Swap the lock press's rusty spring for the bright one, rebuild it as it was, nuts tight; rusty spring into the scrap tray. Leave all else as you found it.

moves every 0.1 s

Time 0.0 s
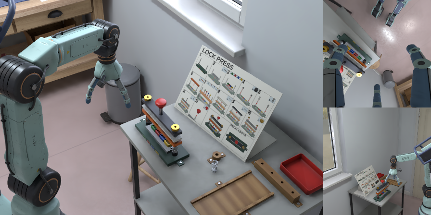C541 R455730533500600500423500564142t500418647i571541647m429541647e409657459

Rt500501500i499500500m501500500
R496501503500508500500t500512500i490494500m510494500
R490502507500520500500
R484503512500534500500t500511499i491495499m509495499
R479503516500545500500t500507499i491495499m509495499
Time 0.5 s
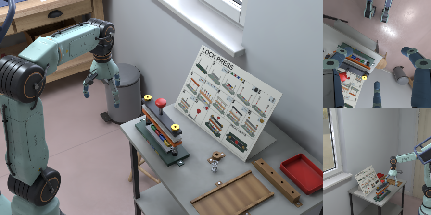C541 R450731536500600500453500588122t500431647i560534647m440534647e410657459

R475503518500551500500t500506500i490495500m510495500
R475504519501553500500t500505500i490494500m510494500
R475504519501554501500t500506500i489494500m511494500
R475504519501554501500t500507500i490494500m510494500
R478503517501548500500t500508500i490494500m510494500
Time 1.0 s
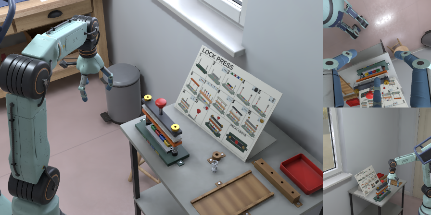C541 R436733547501600500547500589092t500441646i544526647m456526647e413658463

R482502513500538500500t500508500i490494500m510494500
R489502508500524501500t500508500i491495500m505497500
R496501503501510501500t500509500i496497500m504497500
Rt500510500i497498500m504498500
Rt500501500i498499500m502499500
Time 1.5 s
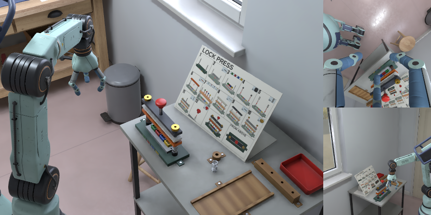C541 R432733549500600500570500571070t500455647i536520647m464521647e414658465

R500500500500500500500t500512498i482490495m518490495
Rt500505500i499500500m501499500
B501499499
B506494494
B515487486
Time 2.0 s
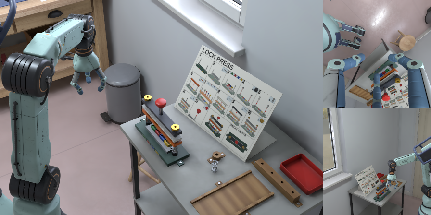C541 R435733549501600500571499570063t500460646i533520647m466519647e415658465

B523480478
B530474472
B535469467
B538467465
B539466463
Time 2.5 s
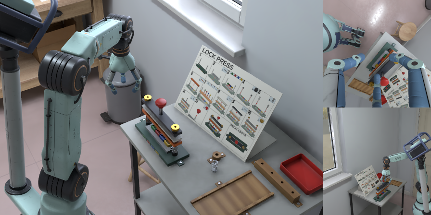C541 R465733549500600500578500562064t500460646i534520647m466520647e437658467

B537467464
B533469467
B528474473
B522481479
B514488487
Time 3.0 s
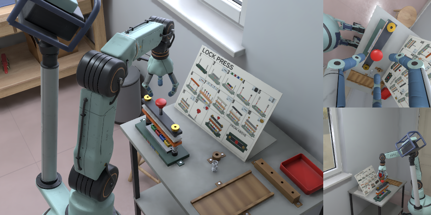C541 R500733544500600500585500553064t500460646i534520647m466520647e461658466

hold
hold
hold
hold
hold
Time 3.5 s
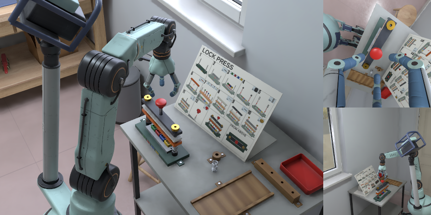C541 R500733544500600500585500552064t500460646i534520647m466520647e462658466

hold
hold
R497507500t500505500i496497500m504498500
R496515499
R496522499t500505500i496497500m504498500
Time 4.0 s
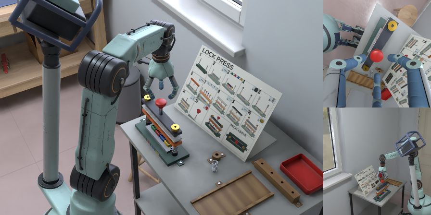C541 R499737543500600500585500552056t500464646i531518647m469518647e462658466

R498526500t500505500i496497500m504498500
R500525500t500505500i496498500m504498500
R500520500t500505500i496498500m504498500
R500511500t500505500i496498500m504498500
Rt500505500i496498500m504497500
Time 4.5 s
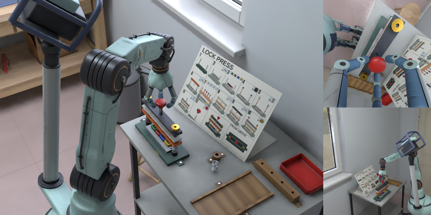C541 R499748543500600500585500552043t500471646i526515647m474515647e464658468

Rt500505500i496498500m504497500
Rt500505500i496498500m504497500
R500500500t500501500i499499500m501500500
Rt500506498i492495497m508495497
Rt500512495i484490493m516491493
Rt500517493i479488489m521488489
Rt500516493
hold
R500498500m519489490
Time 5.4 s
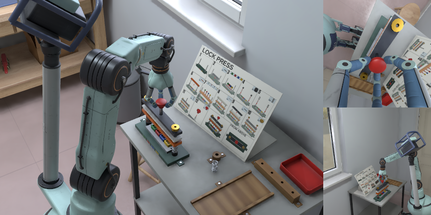C541 R499748543500600500585500552035t500475646i523513646m477513646e464658468

R500491500
R500483500
R500474500
R501470500
R509478500
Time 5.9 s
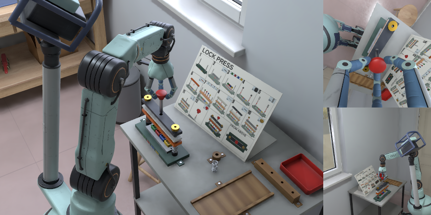C541 R499736543500600500585500553035t500475646i522513646m477513646e462658465

R520493500
R534509499
R544521498
R548526494
R546527490
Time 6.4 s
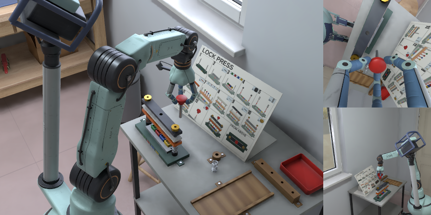C541 R520744542499600500585501552035t500475646i522513646m477513646e468660473

R545529485
R544528481
R542528477
R540529474
R537528471
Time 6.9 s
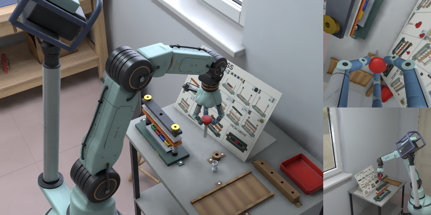C541 R543760530499600500585500552035t500475646i522513646m477513646e478664479

R532525471
R524518476
R515511484
R507505492
hold
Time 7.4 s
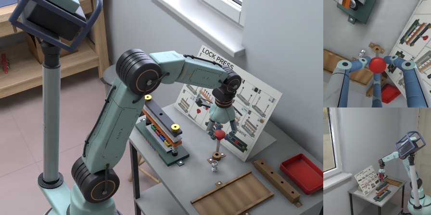C541 R552767520500600500585500552035t500475646i522513646m477513646e485667480

hold
hold
hold
R499502500
R498504501
R499507501
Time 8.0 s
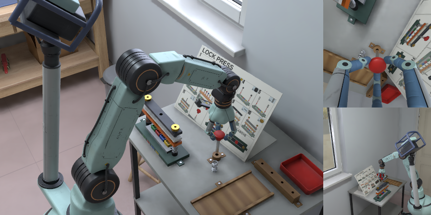C541 R552768521500600500585500552035t500475646i522513646m477513646e485667480

R500508500
R500508499
R500507500
R500504500
hold
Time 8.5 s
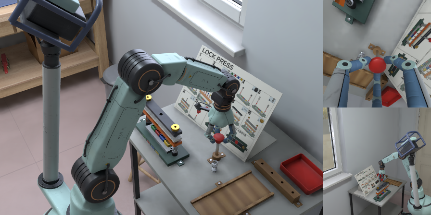C541 R552772521500600500585500552035t500475646i522513646m477513646e486668481

hold
R500505500
R500510500
R500510500
R500508500
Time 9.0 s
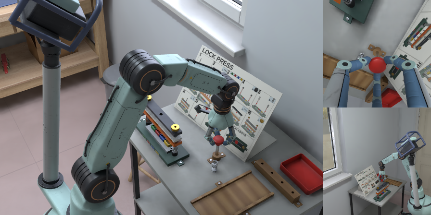C541 R552775521500600500585500552035t500475646i522513646m477513646e487668481

hold
R500501500
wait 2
Rt500508497i490494496m510495496
R500499500t500501500i499500500m501500500
Rt500498500i502501500m498501500
R500498500t500496500i503502500m497502500
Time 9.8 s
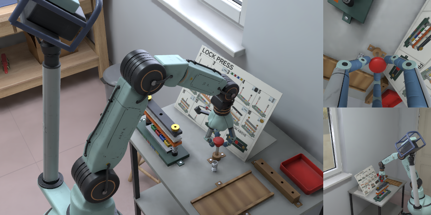C541 R552776521500600500585500552040t500473647i524514647m475514647e487669482

R500489500t500490500i507504500m493504500
R498479500500504500500m493504500
R491474500500522500500t500494500m495503500
R483475501500542500500m498501500
R476479501500552500500
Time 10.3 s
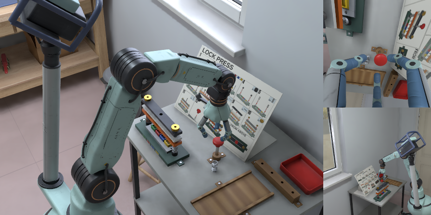C541 R548766521500600500598500522055t500464647i531518647m469518647e481665478

R472482501500553501500
R469484501500554501500
R469485501500555501500
R469485501500556500500
R469485501501555500500
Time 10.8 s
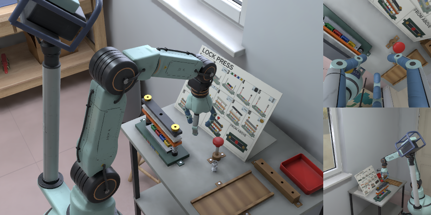C541 R530756521501600500562499422056t500464647i531518647m469518647e469660471

R469486501501555501500
R469487501500555501500
R468491502500555501500
R468497501500553501500
R478505500500543501500
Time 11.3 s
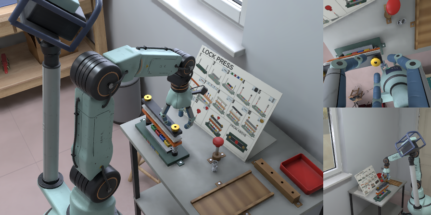C541 R514751522500600500469500405056t500464647i531518647m469518647e459657463

R488511501500532500500
R496509501500518500500
hold
hold
hold
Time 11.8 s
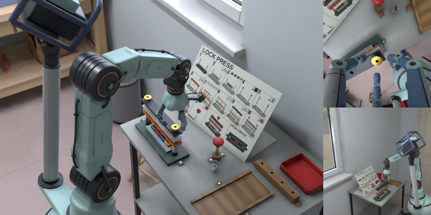C541 R512754522500600500449500414056t500464647i531518647m469518647e458657462

R500505500t500505500i495497500m504498500
R500510500
R500512500t500505500m504498500
R500511500t500505500i495497500m504498500
Rt500505500i495497500m504498500
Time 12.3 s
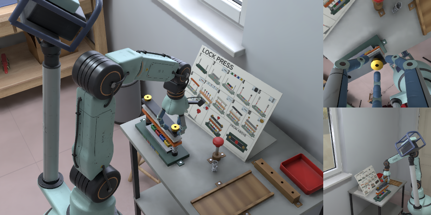C541 R512759522500600500449500414043t500471647i525515647m474515646e460657463

Rt500505500i495497500m504498500
R500500500t500505500i495497500m504498500
Rt500505500i495497500m504498500
Rt500505500i495497500m504498500
Rt500505500i495497500m504497500
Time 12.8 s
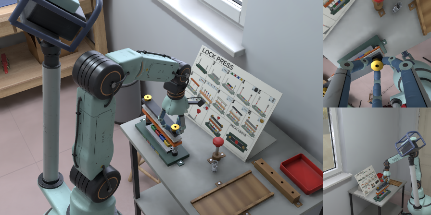C541 R512759522500600500449500414029t500479647i519511647m479512647e460657464

R500500500500497500500t500505500i499499499m504497500
R500500500500494500500t500499500m504497500
R500500500500488500500t500499500m504498500
R500500500500481500500t500506498i493495497m505497498
R500500500500472500500t500515494i484490492m513493493
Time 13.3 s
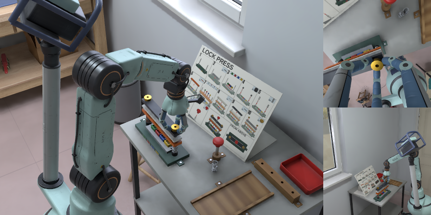C541 R512759522500600500465500406026t500479647i518511647m482509647e460657463

R500500500500463500500t500518492i480488490m518491490
R500500500500453500500
R499500500500446500500m518491489
R499500500500441500500t500518491i480487488m521490487
R500500499499440500500t500519490i477486486m523488486
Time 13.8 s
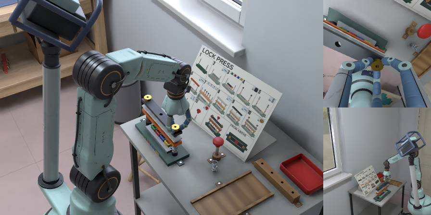C541 R512759522500600500561500420023t500481646i517510646m483509646e460657464

R500499499499440500500t500521489i476485484m525487484
R500499499500440500500
R500499499500441500500
R500499499500441500500
R500499500499441500500
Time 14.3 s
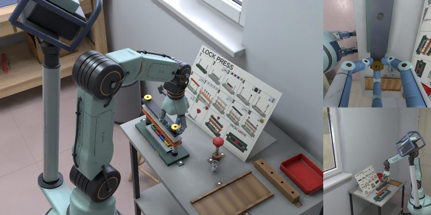C541 R512759522500600500598500520022t500481646i517509646m483509646e460657463

R501499500499441500500
R501499500500441500500
R501499500500441500500
R501499500500441500500
R501499500500441500500
